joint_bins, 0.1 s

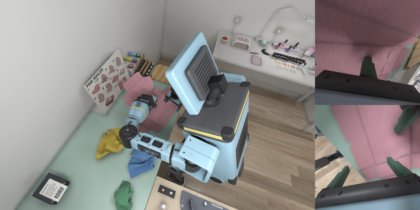R joints 100 41 -85 137 72 -95 14, 340 -140 61, 5 0 -100, 98 -17 5, 110. L joints 106 14 -98 91 88 -53 70, 466 -85 18, -5 -47 -88, -7 -88 47, 0. Torso joints 385. Base. Camera 145 529 1037, 24 -51 -82, -85 -52 8

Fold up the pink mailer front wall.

128 128 128 128 128 128 128 255 129 127 126 127 130 129 128 1 128 128 128 128
